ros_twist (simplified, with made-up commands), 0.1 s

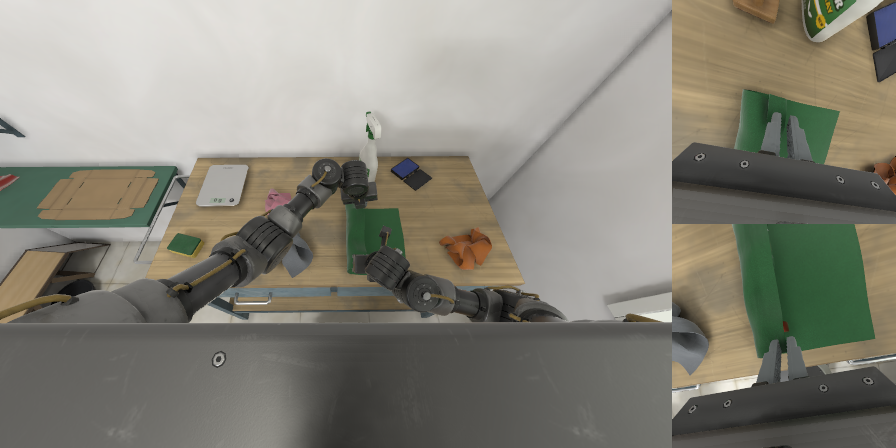R 374 -95 928, 42 7 -90, 1 -100 -7, 10. L 595 -94 927, 28 -21 -94, 1 -98 22, 10. Base. Head 0 59. Camera 118 0 1575, 52 0 -86, 0 -100 0

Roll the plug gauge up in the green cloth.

right_twist: {linear: {x: 0.002, y: -0.033, z: 0.000}, angular: {x: -0.16, y: -0.01, z: 0.00}}
right_gripper: {position: 0.028}
left_twist: {linear: {x: 0.002, y: -0.043, z: 0.007}, angular: {x: -0.11, y: -0.04, z: -0.05}}
left_gripper: {position: 0.028}
cmd_vel: {linear: {x: 0.000, y: 0.000}, angular: {z: 0.00}}
head: {pan: 0.00, tilt: 0.00}
